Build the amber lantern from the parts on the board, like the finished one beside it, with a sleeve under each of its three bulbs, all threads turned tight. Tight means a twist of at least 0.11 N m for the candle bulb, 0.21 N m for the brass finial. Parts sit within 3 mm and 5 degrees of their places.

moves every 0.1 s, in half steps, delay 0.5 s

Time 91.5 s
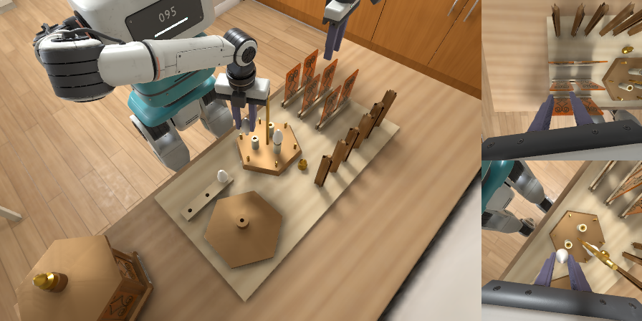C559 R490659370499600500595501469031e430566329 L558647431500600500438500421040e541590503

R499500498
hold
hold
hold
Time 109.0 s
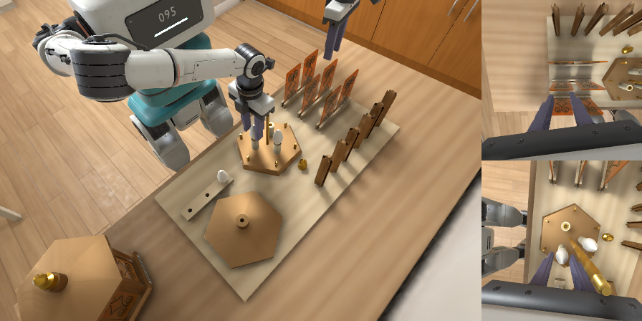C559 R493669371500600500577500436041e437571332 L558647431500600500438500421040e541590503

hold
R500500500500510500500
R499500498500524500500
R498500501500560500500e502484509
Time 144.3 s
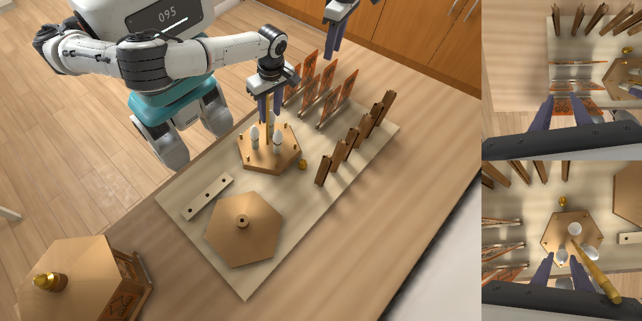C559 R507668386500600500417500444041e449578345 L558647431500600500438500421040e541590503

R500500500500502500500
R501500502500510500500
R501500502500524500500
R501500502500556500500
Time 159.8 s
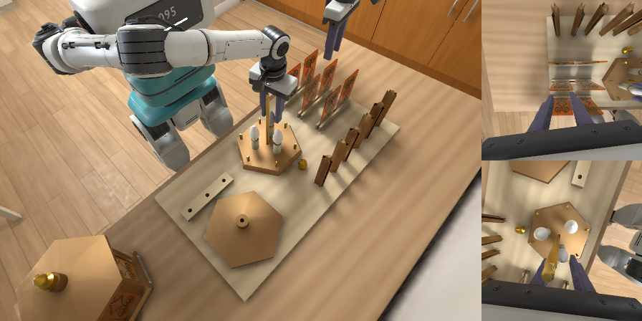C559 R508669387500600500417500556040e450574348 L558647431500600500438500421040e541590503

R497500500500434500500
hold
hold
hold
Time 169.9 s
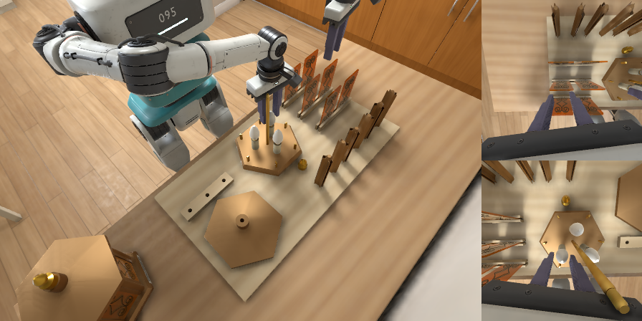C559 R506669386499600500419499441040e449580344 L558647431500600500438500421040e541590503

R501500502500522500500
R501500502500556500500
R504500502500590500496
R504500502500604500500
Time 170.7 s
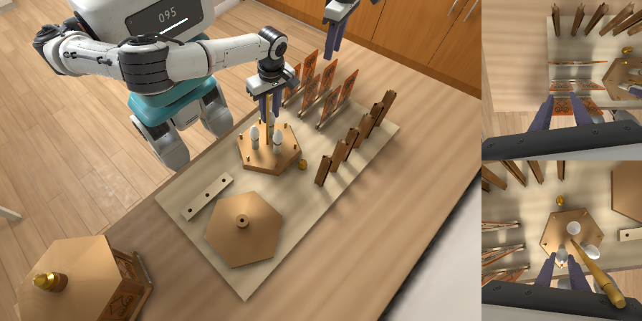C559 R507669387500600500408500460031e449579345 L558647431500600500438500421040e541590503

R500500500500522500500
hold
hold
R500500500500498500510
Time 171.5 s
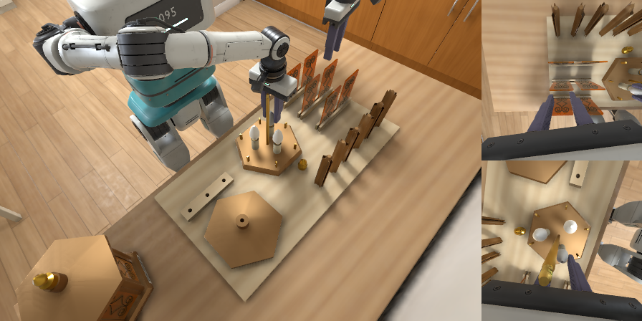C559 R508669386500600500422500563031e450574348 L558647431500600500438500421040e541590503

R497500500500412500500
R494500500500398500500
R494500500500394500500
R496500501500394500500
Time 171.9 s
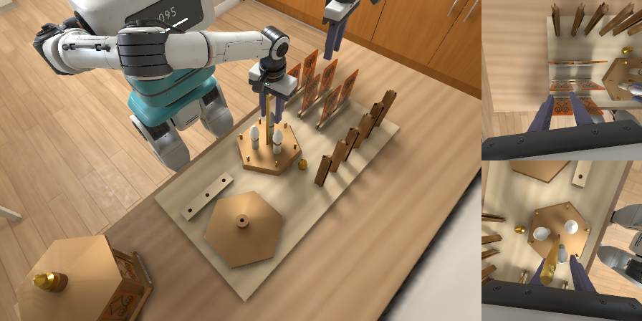C559 R508669387500600500418500557041e450575348 L558647431500600500438500421040e541590503

R497500500500402500500
R499500498500438500500
hold
hold
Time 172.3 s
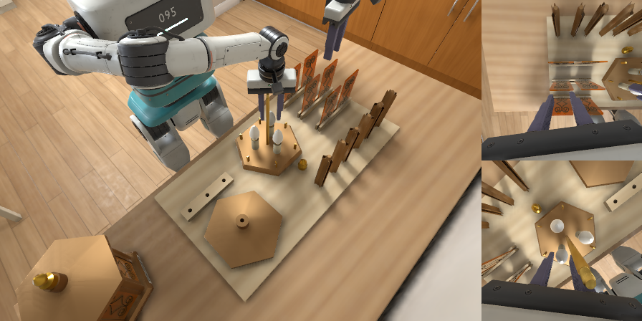C559 R507669387500600500400500494040e449577346 L558647431500600500438500421040e541590503

hold
R500500500500500500488
hold
hold
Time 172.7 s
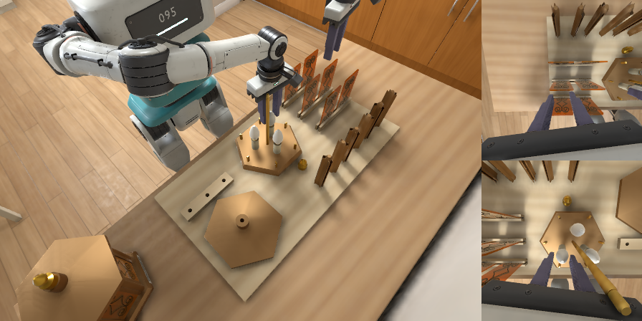C559 R507669386499600500420500440040e449580344 L558647431500600500438500421040e541590503

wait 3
R501500502500526500500
R503500503500572500496e505484512
R504500502500604500500
R504500502500612500500
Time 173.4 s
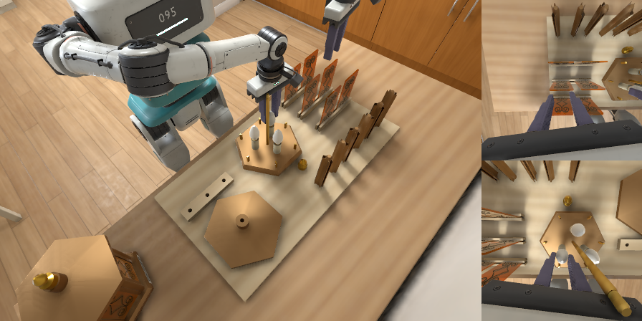C559 R506669386499600500420500440031e449580344 L558647431500600500438500421040e541590503

R506500500500612500500
R504500499500614500500
R504500499500588500500
R502500499500540500500
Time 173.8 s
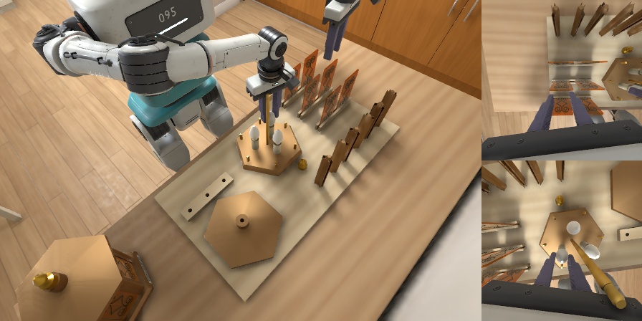C559 R507669387499600500407500463031e449579345 L558647431500600500438500421040e541590503

R500500500500510500500
hold
hold
R500500500500500500510
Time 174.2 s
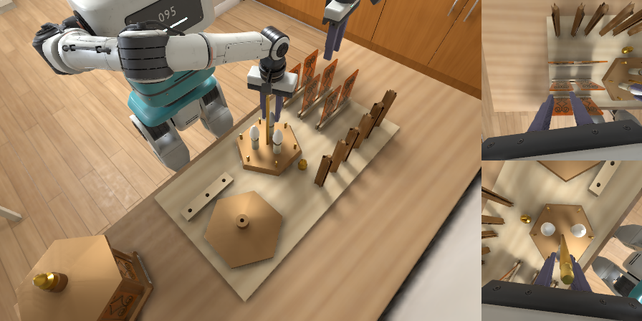C559 R508669387500600500412500547031e450575348 L558647431500600500438500421040e541590503

R500500500500500500509
hold
hold
hold
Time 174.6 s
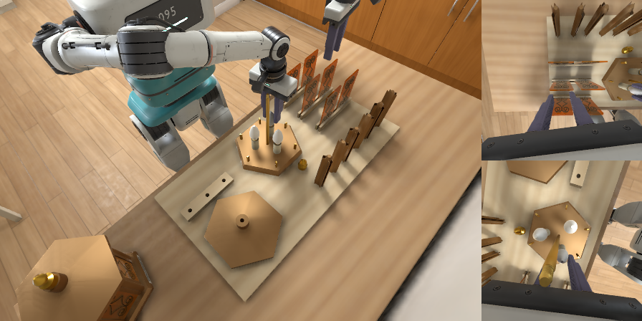C559 R508669386500600500422500562031e450574348 L558647431500600500438500421040e541590503

hold
R498500501500474500500
R496500501500428500500
R496500501500396500500
R496500501500388500500
R494500500500388500500
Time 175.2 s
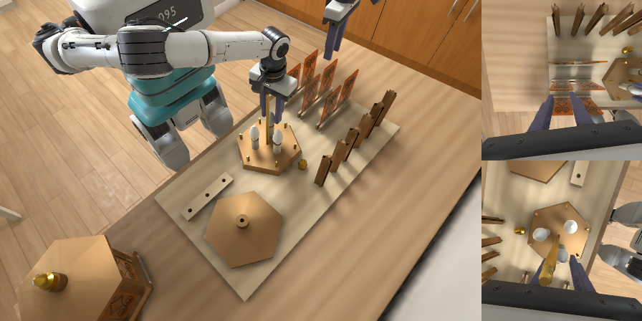C559 R508669386500600500422500562040e450574348 L558647431500600500438500421040e541590503

R494500500500386500500
R496500498500412500500
R499500498500460500500
R500500500500490500500
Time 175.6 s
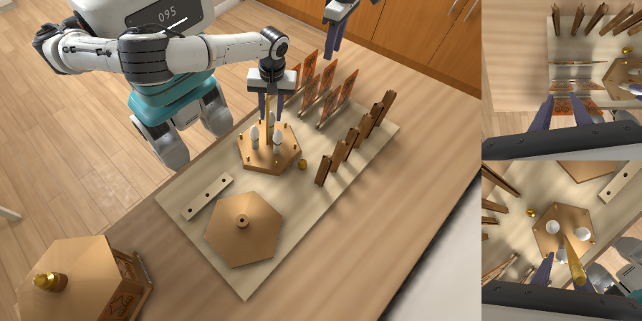C559 R507669387500600500400499509040e449576347 L558647431500600500438500421040e541590503

hold
R500500500
R500500500500502500488
hold
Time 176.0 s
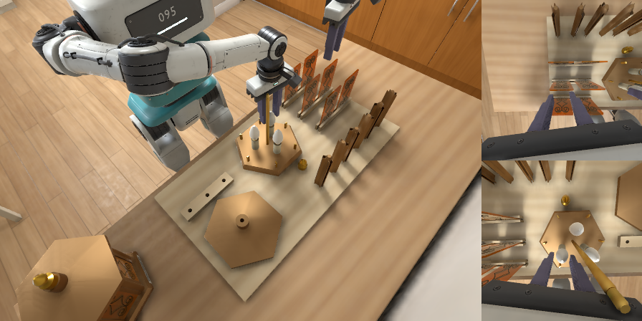C559 R506669387499600500419500441040e449580344 L558647431500600500438500421040e541590503

hold
hold
hold
hold
R503500500500526500496
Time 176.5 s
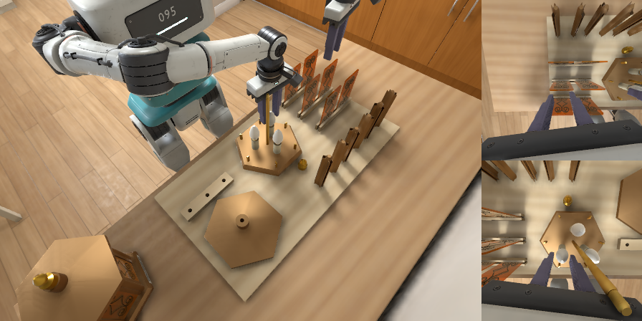C559 R506669387499600500420500440040e449580344 L558647431500600500438500421040e541590503

R504500502500572500500
R506500500499602498500
R506500500500612500500
R504500499500614500500
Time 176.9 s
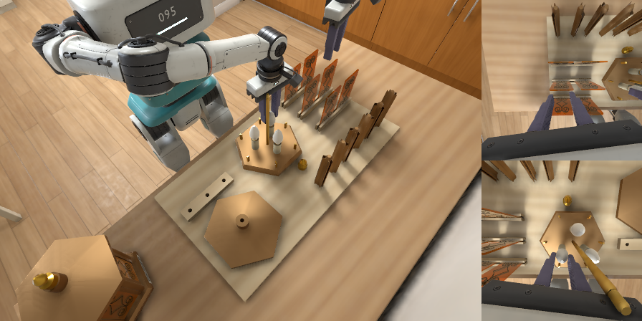C559 R506669387500600500420500441031e449580344 L558647431500600500438500421040e541590503

R504500499500614500500
R503500497498586501500
R502500499498540501500
hold
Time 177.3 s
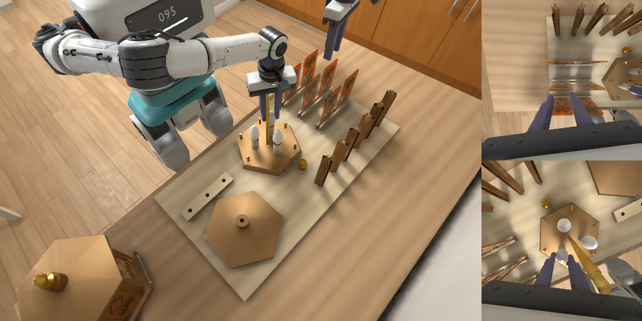C559 R507669387500600500400500494031e449578345 L558647431500600500438500421040e541590503

hold
R497500500500500500510
R497500500500500500509
hold
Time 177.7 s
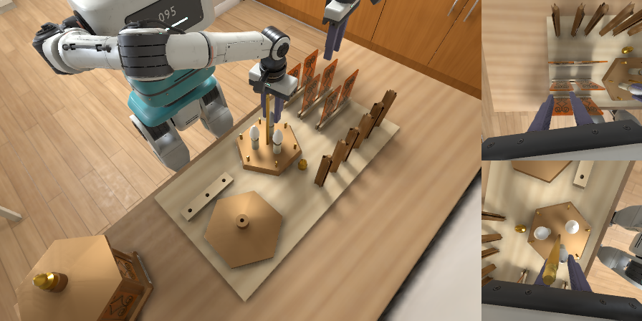C559 R508669387500600500421500561031e450575348 L558647431500600500438500421040e541590503

hold
R500500500
hold
R500500500500492500500
R497500503500452500500
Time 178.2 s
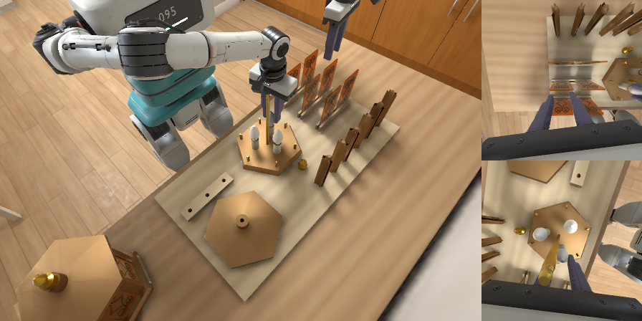C559 R508669387500600500422500562031e450575348 L558647431500600500438500421040e541590503

R496500501500408500500
R496500501500390500500
R496500501500388500500
R494500500500388500500
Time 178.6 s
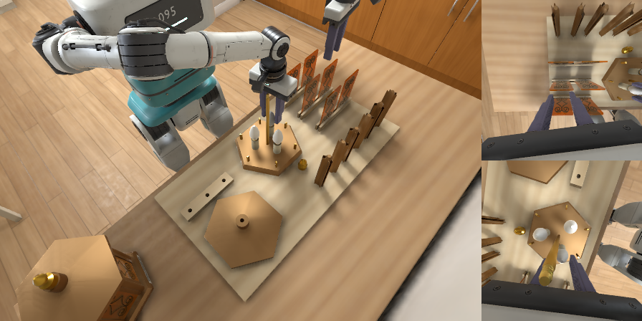C559 R508669386500600500421500562040e450575348 L558647431500600500438500421040e541590503

R496500498500394500500
R499500498500434500500
R499502498500478500500
R500500500
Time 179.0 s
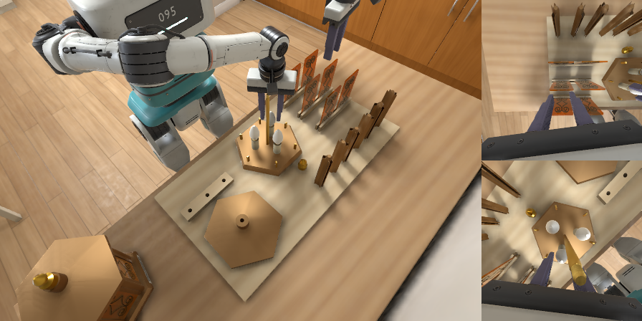C559 R507669387500600500400500509040e449577346 L558647431500600500438500421040e541590503

hold
R500500500500502500488
R500500500
hold
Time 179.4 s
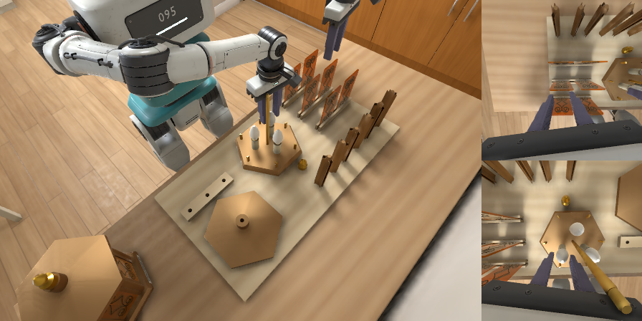C559 R507669387500600500419499441040e449580344 L558647431500600500438500421040e541590503

hold
R500500500500508500500
R503500500500548500500
R504500502500590500496
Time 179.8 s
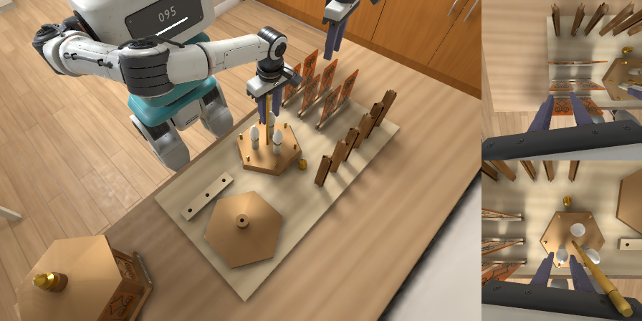C559 R506670387500600500420500441040e449580344 L558647431500600500438500421040e541590503

R506500500500608500500e503476516
R506500500500612500500
R504500499499614498500
R504500499500608500500
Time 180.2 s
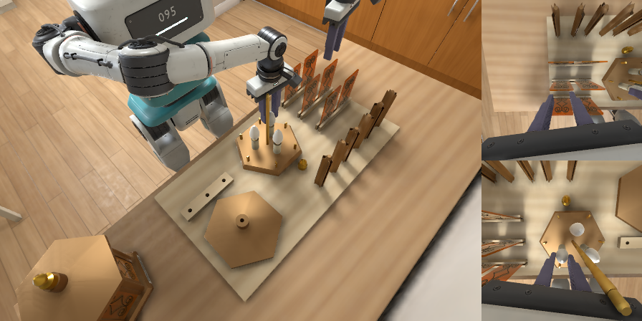C559 R506670387500600500415500447031e449580344 L558647431500600500438500421040e541590503

R502500499500568500500
R499500498498526501500
hold
hold
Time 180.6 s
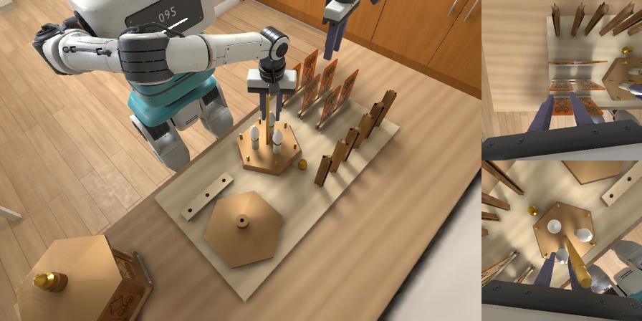C559 R508670387500600500403500524032e449576347 L558647431500600500438500421040e541590503

hold
R500500500500502500510
R500500500500502500509
hold
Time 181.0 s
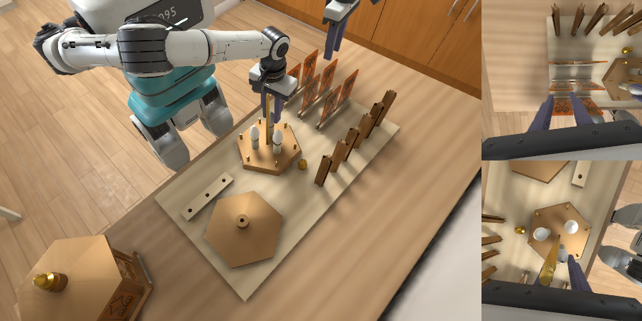C559 R508670387500600500420500561031e450574349 L558647431500600500438500421040e541590503

hold
hold
hold
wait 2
R500480500500500500504 L498488489500490500497
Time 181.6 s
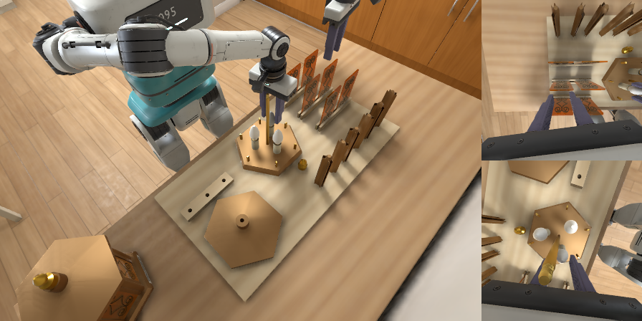C559 R508670386500600500421500561040e450574349 L558647431500600500438500421040e541590503

R500460500 L495476473500474500500
R497442500 L490472443500446500500
R493432501 L485476415500420500500
R468442509 L483484401500410500500
R439460516 L481490400500406500500e522468407
R417470517 L480494401500404500500e515468407
R403474513e445426489 L481496400499404498500e508474406
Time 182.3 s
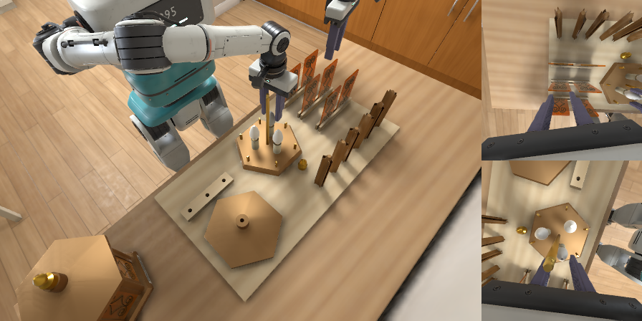C559 R508665387500600500421500561040e449571349 L558645428500600500446500416040e542589500

R398478504e433406508 L481502400499404498500e502480405
R397480492e425410512 L481502400499404498500e495482403
R401480472e416422507 L481504400499404498500e490486403
R407482454e409432505 L481506400500404500500e482490404
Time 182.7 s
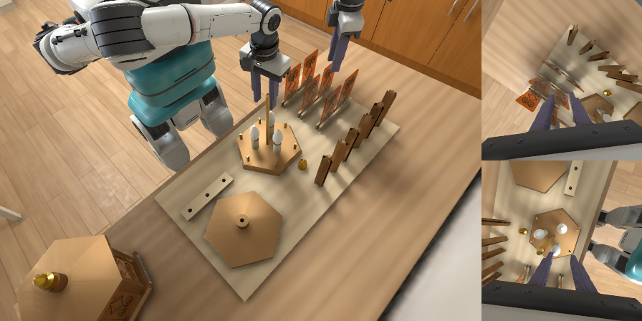C559 R501653388500600499421500561044e443562346 L554641407499600501509501400037e549582481

R418484436e406446499 L481508400499404498500e475494405
R432486422e409470478 L481510400499404498500e468496406
R442488412 L483514401499406498500e461502404
R450490406e416518440 L483520401499408498500e454508405
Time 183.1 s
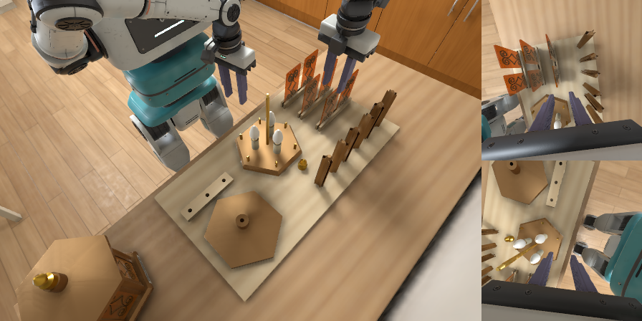C559 R479648389501600499421501561044e429544346 L550640385500600501574501432037e550577459

R457492402e419528441 L484524408499412498500e449516411
R462496398e424528452 L487528421499424498500e450522421
R464496398e426532458 L492528448499450498500
R463498400498500501500e423550451 L496524474497474500500
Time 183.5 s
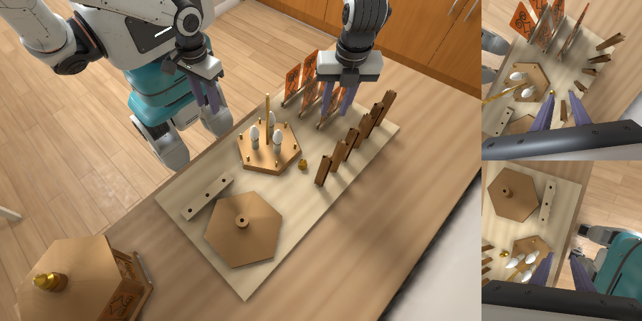C559 R461644376501600500421501561044e408532344 L546642362500600501600500500037e544575437

R459500401e419572443 L501512492497490500500
R456504401e420586448 L503504497
R452510409e425590459
R450516424e432586471
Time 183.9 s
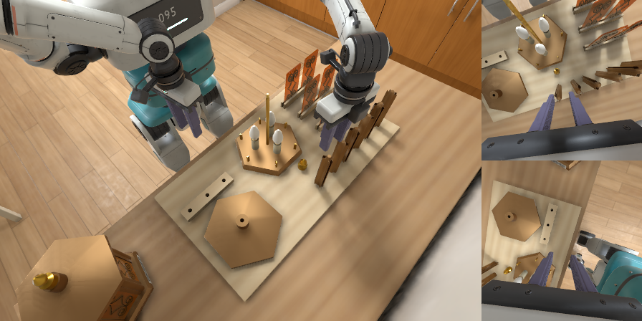C559 R451642354500600501421500561044e389537331 L543647342500600501579500561037e533579416

R464520449e453564483
R479520473e478534493
R491512489
R497504497
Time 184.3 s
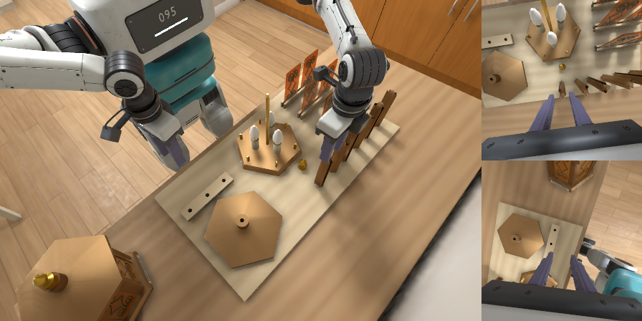C559 R442642333500600501421500561044e371553320 L542651339500600500571500570037e531581413

hold
hold
L501516502
L500532503
